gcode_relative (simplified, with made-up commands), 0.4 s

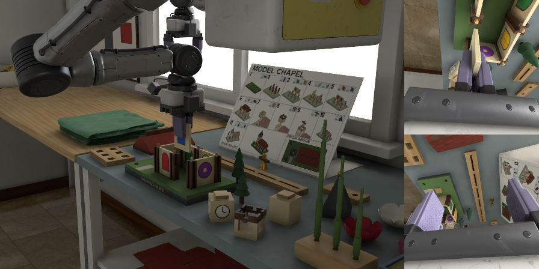R 640 -200 309, 0 0 -100, 0 -100 0, 94. L 311 37 160, 0 0 -100, -1 -100 0, 5. Base. Camera -630 703 459, 77 -59 -26, -61 -79 1

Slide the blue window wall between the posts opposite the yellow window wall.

T2 G91 G1 X-0.6 Y-0.3 Z-18.4 A0.0 B0.0 C-0.3 S0.2
